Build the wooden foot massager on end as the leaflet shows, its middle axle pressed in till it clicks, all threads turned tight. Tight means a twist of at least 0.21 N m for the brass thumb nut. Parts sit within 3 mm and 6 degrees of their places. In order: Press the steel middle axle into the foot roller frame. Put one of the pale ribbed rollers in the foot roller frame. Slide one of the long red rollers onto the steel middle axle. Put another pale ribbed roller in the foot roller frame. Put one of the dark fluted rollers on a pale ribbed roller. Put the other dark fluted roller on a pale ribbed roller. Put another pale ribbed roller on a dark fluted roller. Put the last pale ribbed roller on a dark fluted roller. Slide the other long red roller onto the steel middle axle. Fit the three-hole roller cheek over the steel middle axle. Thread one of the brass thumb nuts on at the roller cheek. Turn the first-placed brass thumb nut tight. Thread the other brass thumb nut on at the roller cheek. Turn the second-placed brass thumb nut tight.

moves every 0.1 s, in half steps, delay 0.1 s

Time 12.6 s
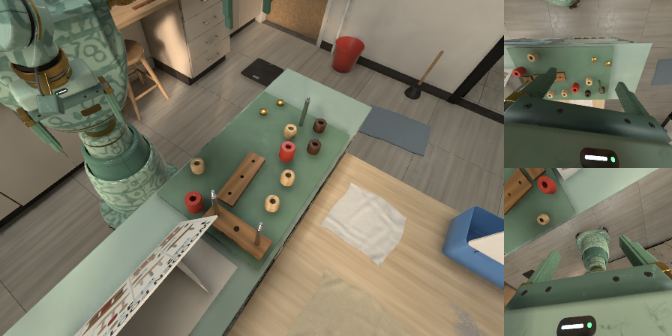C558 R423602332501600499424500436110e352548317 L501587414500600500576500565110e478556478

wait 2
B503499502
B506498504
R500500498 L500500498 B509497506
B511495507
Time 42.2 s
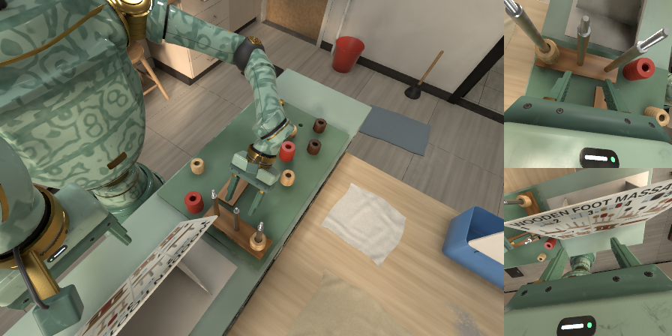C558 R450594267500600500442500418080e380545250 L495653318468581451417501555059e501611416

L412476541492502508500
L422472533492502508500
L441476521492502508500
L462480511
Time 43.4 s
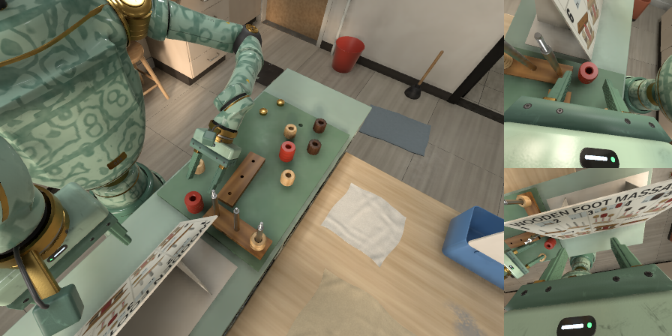C558 R450594267500600499442500418080e380545250 L472647327462574445417500556059e499612429

L475556467
L476550470
L482536479
L490518489
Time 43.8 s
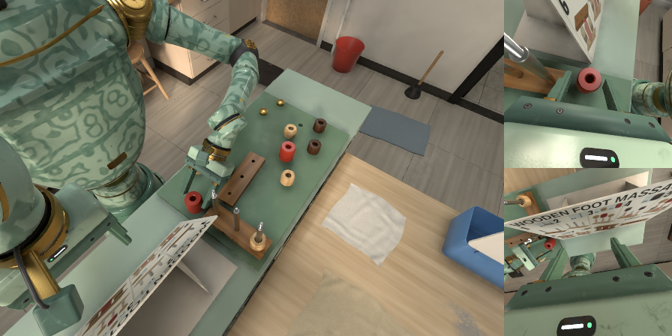C558 R450594267500600499442500418080e380545250 L468657321462575445418499557059e497619423

hold
hold
hold
L500498502500500500460
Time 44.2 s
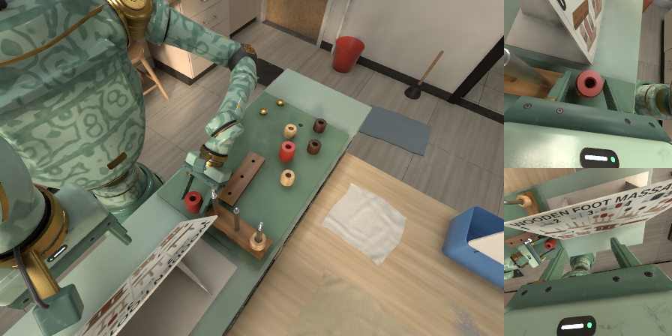C558 R450594267500600499442500418080e380545250 L466659320462574445417500556059e496621422

L500498502500500500460
L500500500498500500460
L500500500498500500490
L500492500500500500490
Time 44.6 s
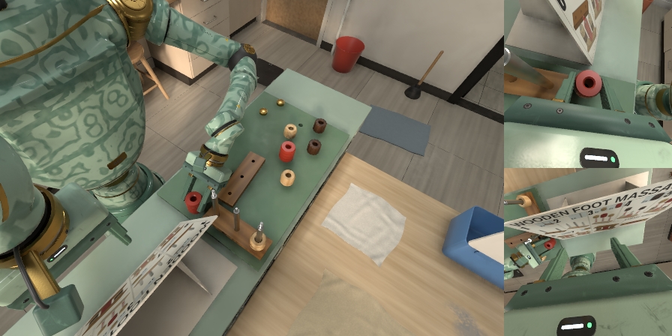C558 R450594267500600499442500418080e380545250 L467659320462574445417500556044e496621422

L498482501500500500490e511480498
L498464501e530436495
L499448504e543390492
L502432507502500500500e540374495
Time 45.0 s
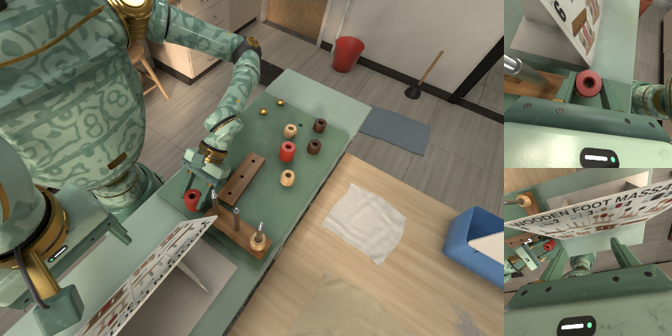C558 R450594267500600499442500418080e380546250 L466654320462574444417500556044e499616422

L508420516e525392508
L514412526e511418523
L531416526e503442532
L547424519
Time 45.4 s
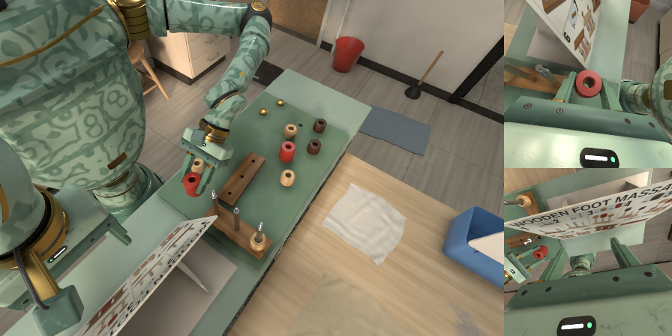C558 R450594267500600500442500418080e380546250 L468640323463574444417500556044e505593423

L567436502
L580444484
L589454474
L588460468
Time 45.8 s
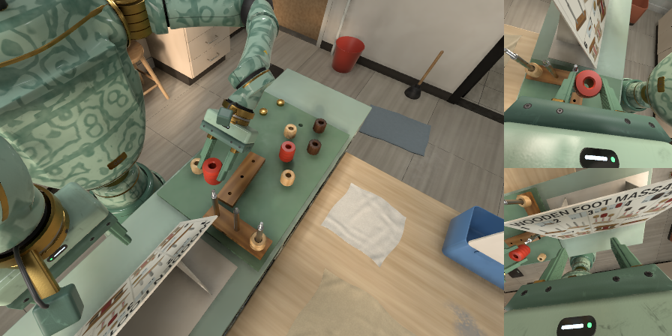C558 R450594267500600499442500418080e380546250 L484625323462574445417499556044e505587426

L584464469
L573468470
L555476478
L534484486
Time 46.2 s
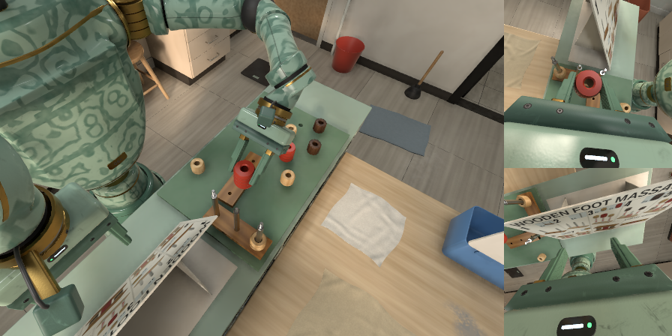C558 R450594267500600499442500418080e380546250 L499619318461574445417499556044e506584418

hold
L502496499
hold
hold
L492500490
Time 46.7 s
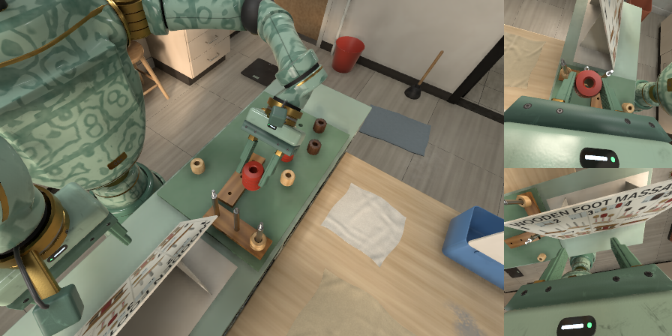C558 R450594267500600499442500418080e380546250 L503617316462574445417500556044e506583415

L481500475
L468502455
L460504443
L466522453
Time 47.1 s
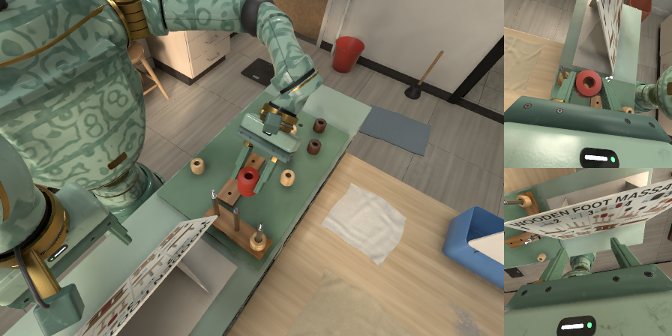C558 R450594267500600499442500418080e380546250 L500617311462574445417499556044e506583411

L480540471
L492552490
L499556498
L500566500
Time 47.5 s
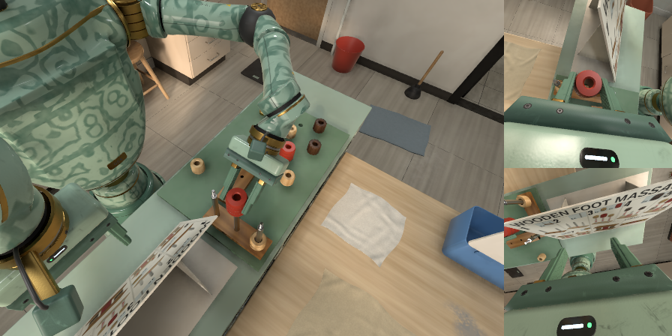C558 R450594267500600499442500418080e380546250 L495624304462574445417499556044e505587405

L500576500
L498584501
L498588501
L500578500
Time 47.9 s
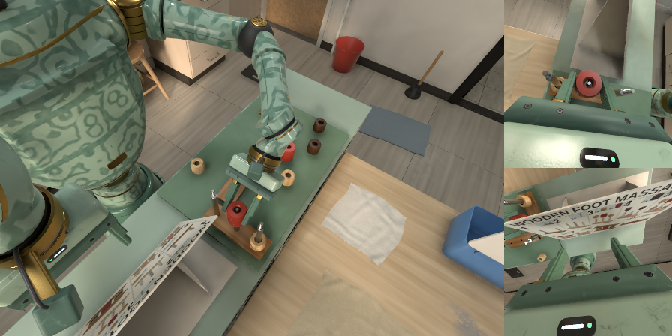C558 R450594267500600499442500418080e380546250 L495638303462574445417499556044e505595405

L500560500
L500540500
L500526500
L500512500
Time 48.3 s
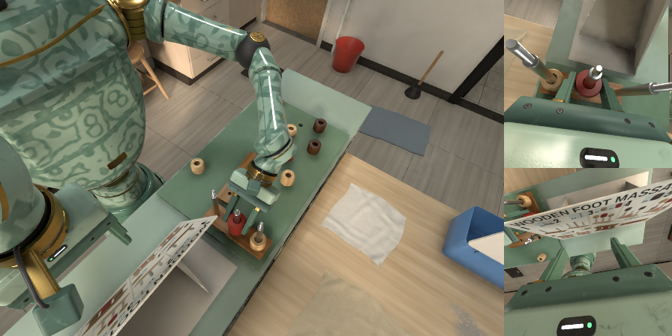C558 R450594267500600499442500418080e380546250 L495654304462574445417499556044e503603404

hold
hold
L500500500498500500510
L500500500498500500508
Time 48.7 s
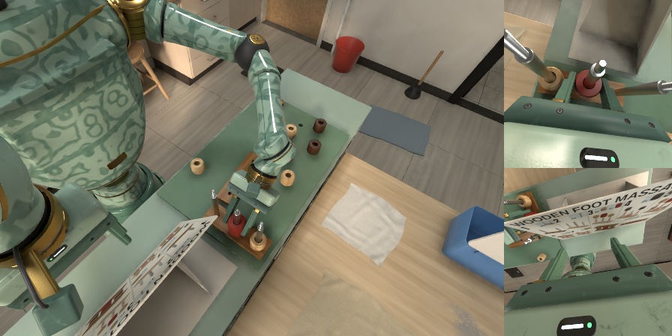C558 R450594267500600499442500418080e380546250 L495655304462574445417499556044e503603404

hold
hold
L500498502
L506496510
L514492520
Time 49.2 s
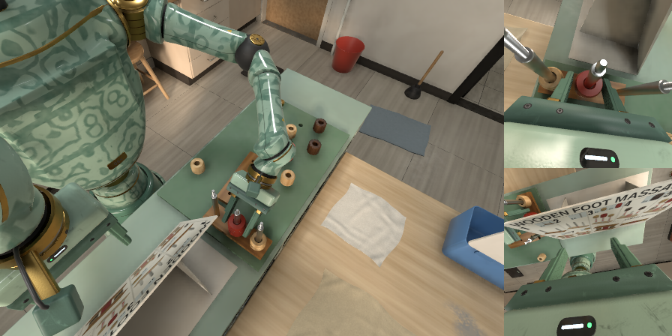C558 R450594267500600499442500418080e380546250 L495655304462574445417500556052e503604404

L526486539
L530482556
L513484567502504499500
L485490570505508497500
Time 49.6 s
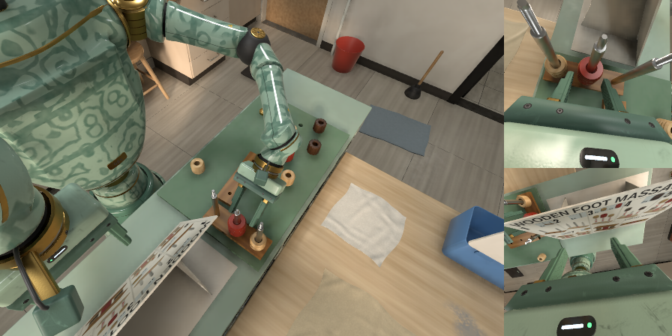C558 R450594267500600500442500418080e380546250 L500653311462574444417500556052e504602411

L459494575507512496500
L443496581507516496500
L436496585507516496500e492480566
L436498587508516494500e490478566
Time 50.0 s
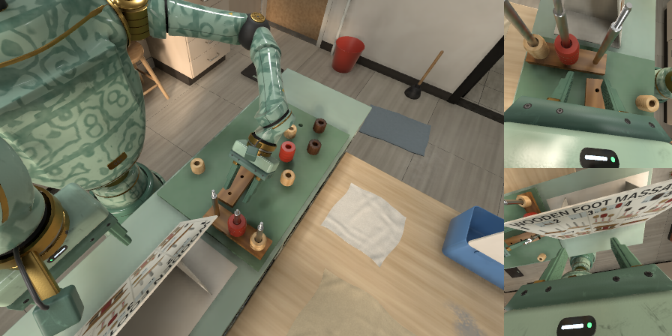C558 R450594267500600500442500418080e380546250 L493651326461577450422500562052e504599424

L436498587508518494500e487480563
L436498585508518494500
L440498578507516496500
L444500571507514496500
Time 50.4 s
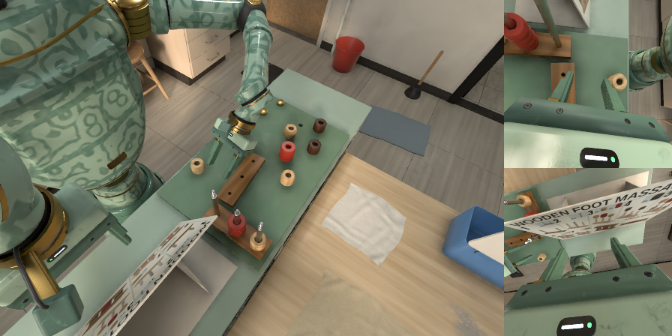C558 R450594267500600500442500418080e380545250 L480651344460581458429501571052e501595438

L458500554507510498500
L473498535504508499500
L486498515
L495500505
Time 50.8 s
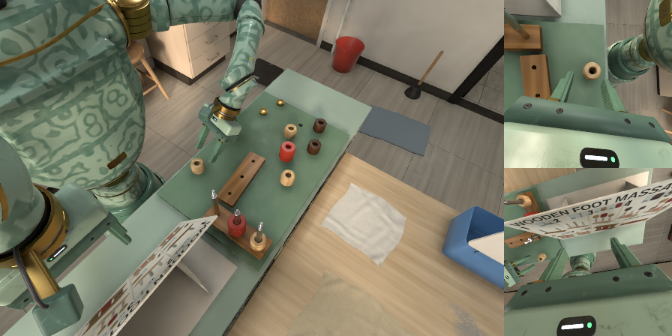C558 R450594267500600500442500418080e380545250 L472650355459584464435500576052e498593446

hold
hold
L493512496
L486526490
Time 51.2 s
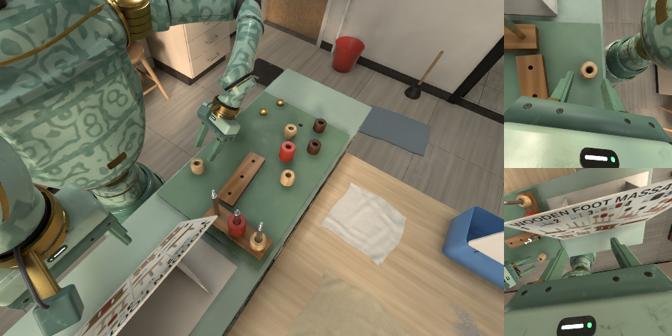C558 R450594267500600499442500418080e380545250 L471650356458584465435500576052e498593446

L477546484
L472558481
L473552483
L482536488
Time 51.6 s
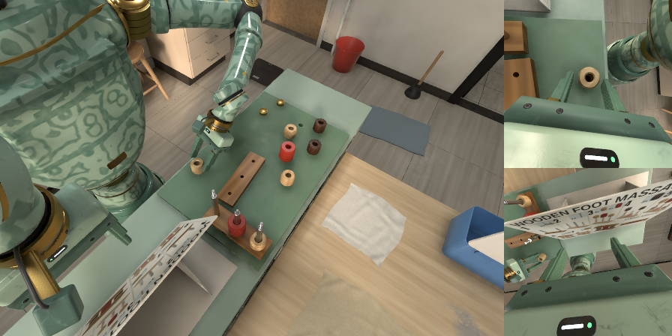C558 R450594267500600499442500418080e380545250 L467659353458584465436499577052e499598442

L491518494
hold
hold
hold
L500500502500500500460
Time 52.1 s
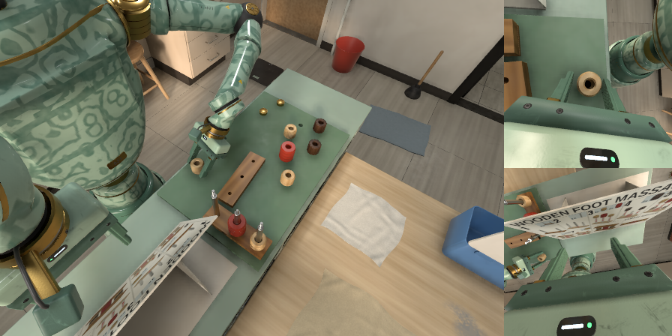C558 R450594267500600499442500418080e380545250 L465664351458584465435500576052e499601439

L500500502500500500460
L500500500500500500462
hold
L498494500
L498482501
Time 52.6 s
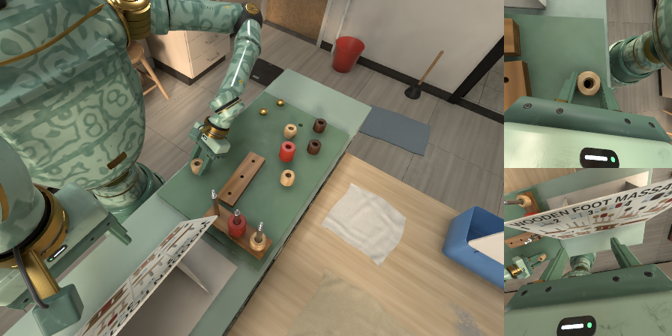C558 R450594267500600499442500418080e380545250 L465664351458584465435500576038e499601439

L503462497500498500500
L513442487500494500500
L525430471500488500500
L539424458500482500500
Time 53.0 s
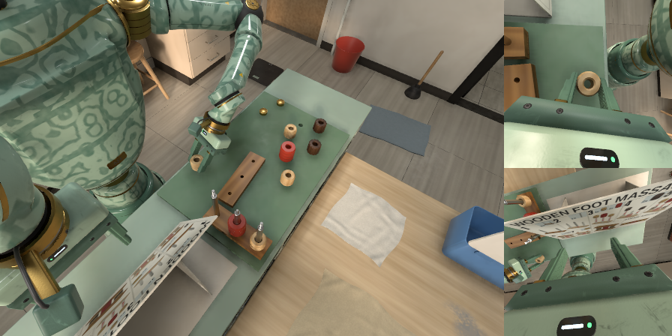C558 R450594267500600499442500418080e380545250 L466657350459584464434500575038e500598440

L547424450500478500500
L550426446500476500500
L550426446500476500500
L550426446500476500500
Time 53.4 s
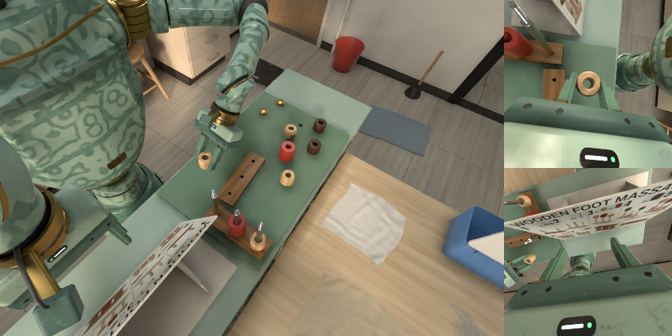C558 R450594267500600499442500418080e380545250 L475642340465584459424499564038e502591434

L547428450500478498500e509436463
L544434453500478498500e505416464
L536444461499482498500e499420477
L525462475498488500500e496446481
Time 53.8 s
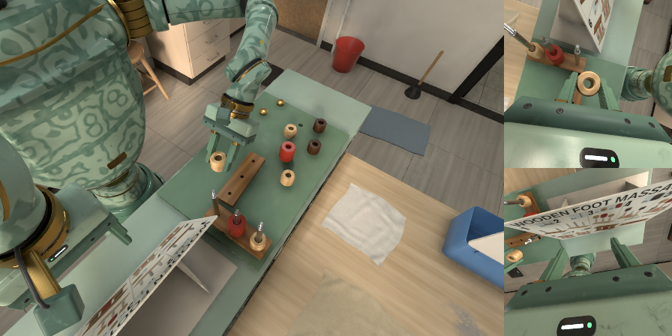C558 R450594267500600499442500418080e380545250 L485627330472584454414499551038e504578427

L513478487498492500500e497472489
L505490495
hold
hold
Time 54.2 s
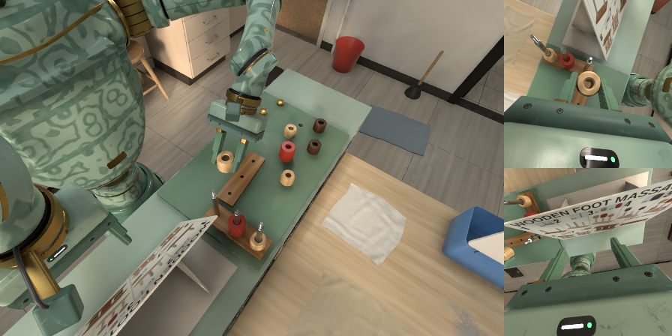C558 R450593267500600499442500418080e380545250 L489621326475584451411500545038e504571424

hold
hold
L492498492e501492488
L485500478e500480473
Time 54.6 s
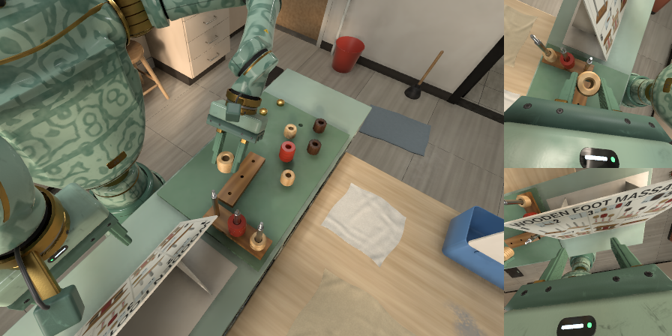C558 R450594267500600500442500418080e380545250 L489622326475584451411500545038e504571425

L477500458502500500500e497466452
L470500444e495458437
L470512452e495472443
L479524466e497486462
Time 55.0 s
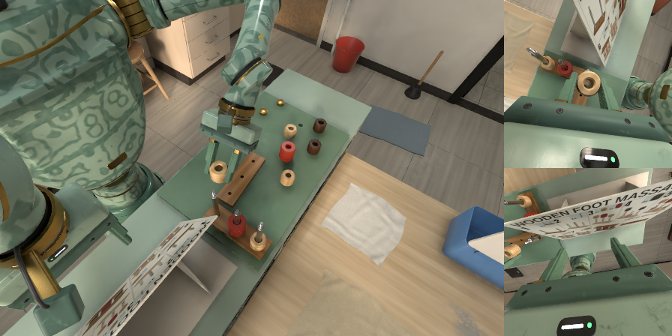C558 R450594267500600499442500418080e380545250 L485622318475584452411499545038e503565415

L492540484e498494475
L497554495e501508480
L500564500e505522487
L500574502e507532489
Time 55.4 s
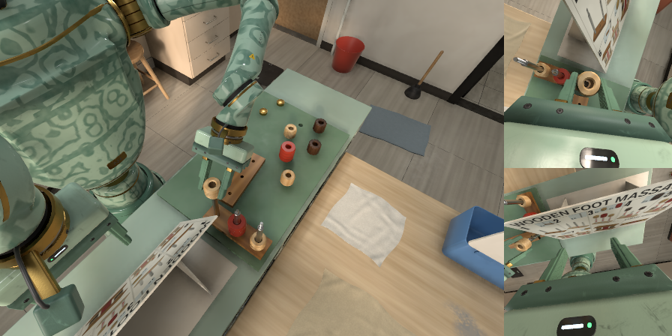C558 R450594267500600499442500418080e380545250 L483630313475584452411500545038e503564409

L500586500
L500594500
L500588500
L500572502
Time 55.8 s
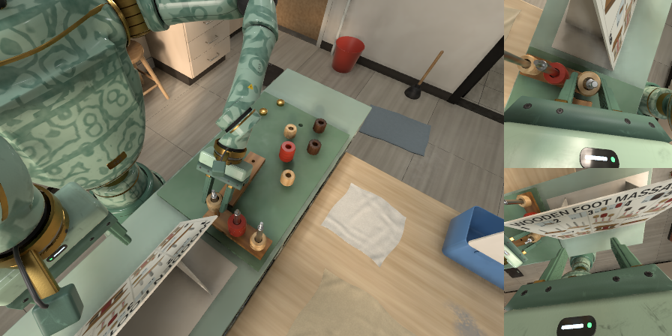C558 R450594267500600499442500418080e380545250 L482647313475584452411500546038e504572405

L500550502
L498532501
hold
L500504500
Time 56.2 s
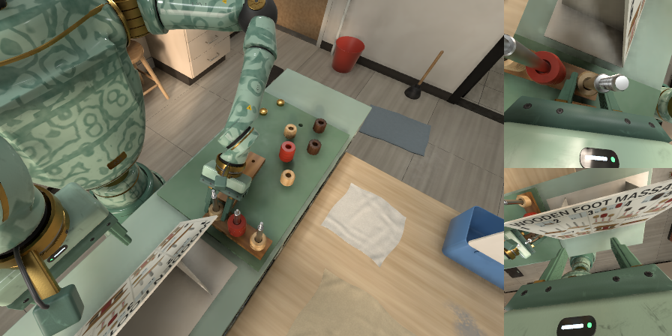C558 R450594267500600499442500418080e380545250 L482659313475584452411500546038e505579403

hold
hold
L500498502500500500510
L500498502500500500508
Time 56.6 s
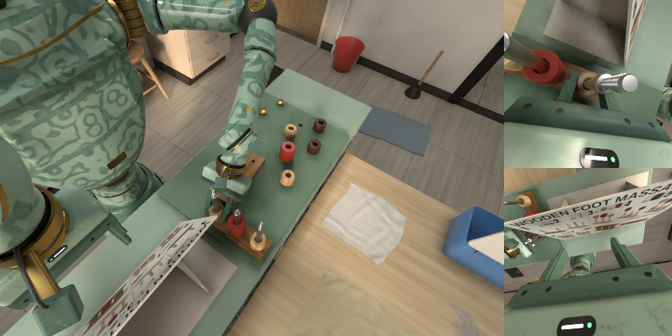C558 R450594267500600499442500418080e380545250 L482660313475584452411500546038e505579402

hold
hold
hold
L504496509
L511492523
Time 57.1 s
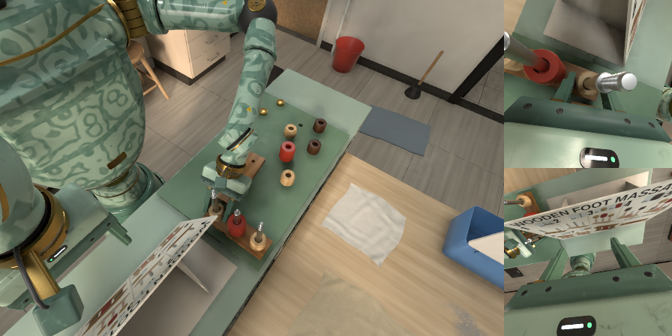C558 R450594267500600499442500418080e380545250 L483660313475584452411500546046e505579403

L524484545
L538478565
L553472570500498500500
L566468569500498500507
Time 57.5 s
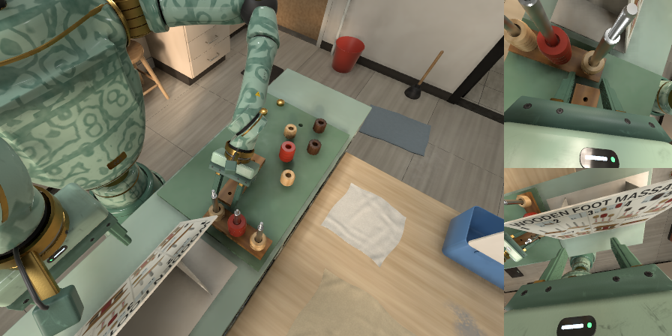C558 R450594267500600500442500418080e380545250 L489656324476584452411500545046e505579413

L575468563500498500500
L580472562500496500500
L582474563500496500500
L582478563500496500500
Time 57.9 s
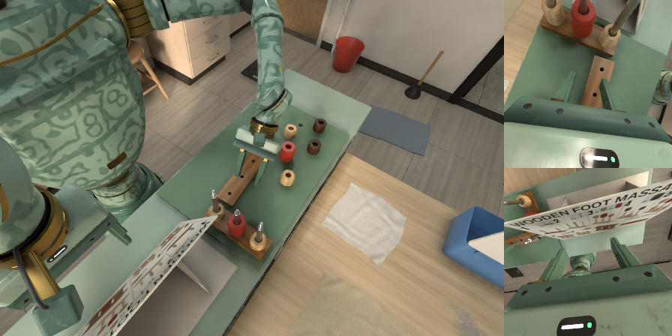C558 R450594267500600500442500418080e380545250 L504650337477584451410500543046e504579429

L582482563500496500500
L582488563500494500500
L582490563500494500500e492500525
L582494563
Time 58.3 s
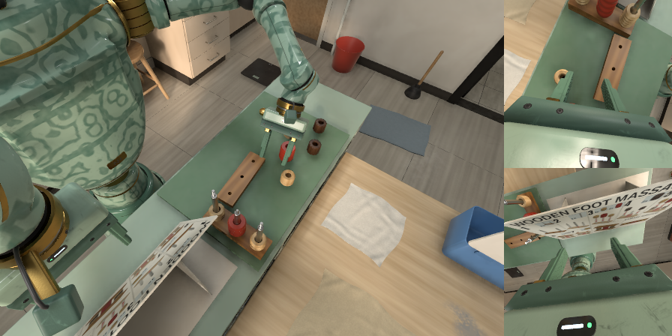C558 R450594267500600500442500418080e380545250 L521647351478584450408500540053e501580439

L583498563500496500500
L582504563500494500500
L581508565
L582510563500496498500
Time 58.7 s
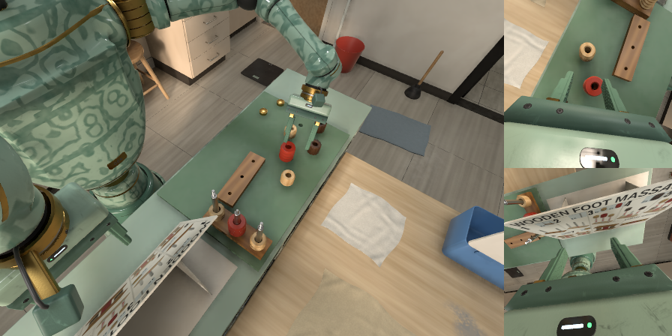C558 R450594267501600499442500418080e380545250 L538647364480583449407500537053e500582442

L577514558500494498500e506526485
L568514549e508532477
L548512538502496500500e508528477
L529508524
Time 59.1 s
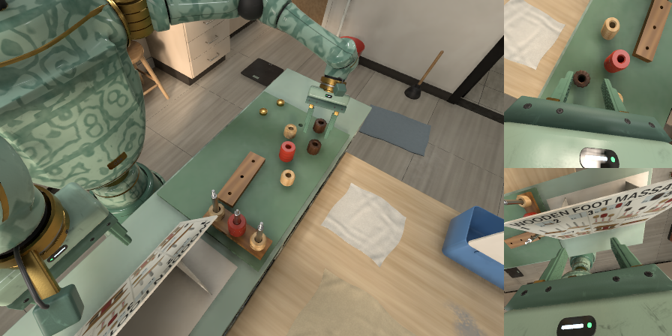C558 R450594267500600499442500418080e380546250 L554650376481583448406500534053e501587438

L514504512
hold
hold
hold
L498512493
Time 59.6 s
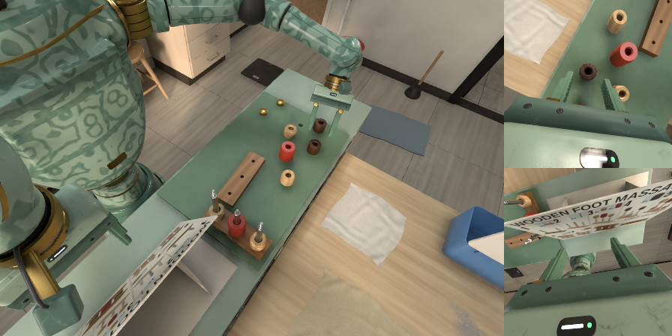C558 R450594267500600499442500418080e380545250 L556650379481584449406499533053e502589436

L493528486e497524497
L489548477e498540491
L488558472e497546487
L490552473e498540483
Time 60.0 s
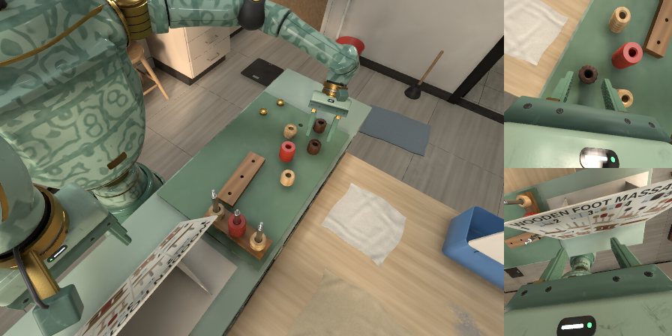C558 R450594267500600499442500418080e380545250 L555656376482584449406499533053e502593435

L492536482
L494518490
L497506497
hold
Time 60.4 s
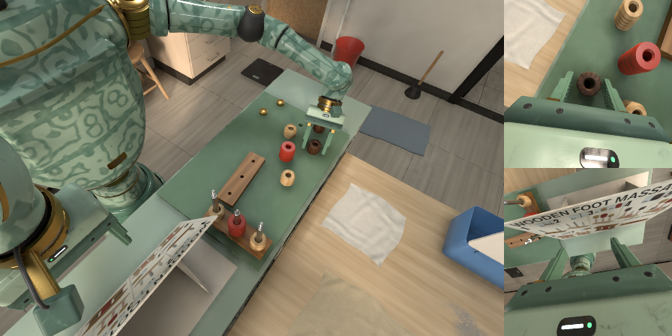C558 R450594267500600499442500418080e380545250 L554664372482584449406499533053e502599432

hold
L500498500498500500460
L500498500498500500460
L500500502500500500461
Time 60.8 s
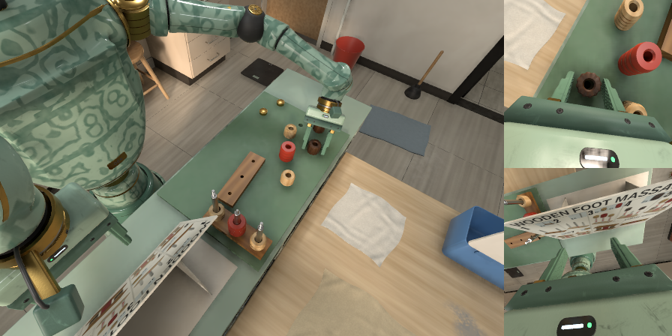C558 R450594267500600499442500418080e380545250 L554664372482584449406500533039e502599432

hold
L498496500
L498486500
L498474500
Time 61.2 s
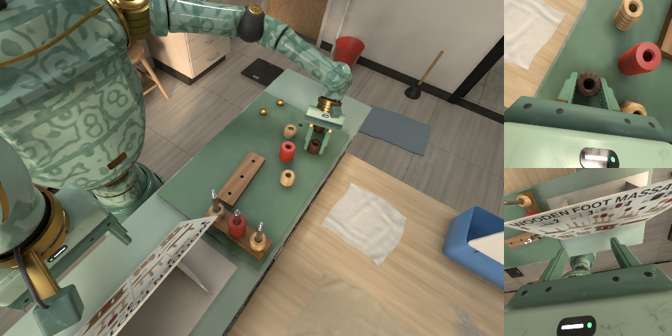C558 R450594267500600499442500418080e380545250 L554664372482584449406500533038e502599432

L493458488
L482446471500504500500
L469444449500506500500
L457450430500508500500
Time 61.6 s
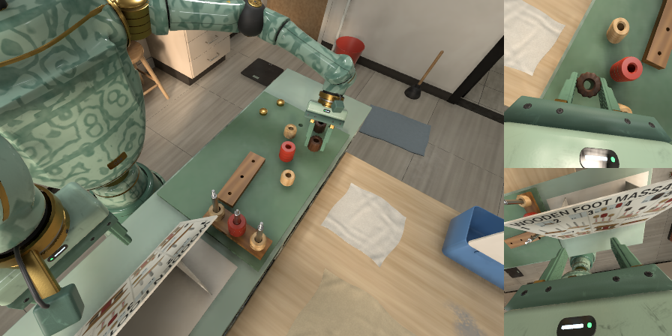C558 R450594267500600499442500418080e380545250 L551655368481584449406500535038e502596434

L451454420500510500500
L450454418500512500500
L450452418500510500500
L450452418500510500500
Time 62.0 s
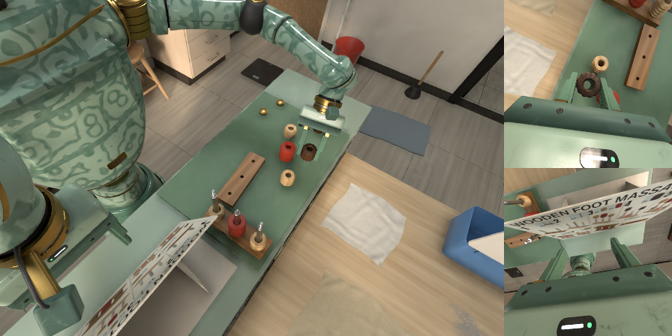C558 R450594267500600499442500418080e380545250 L542646351478584451409500541038e503592430

L452454418500510500500e509476453
L452454418500510502500e506474450
L452454418500510502500
L450454418498510500500
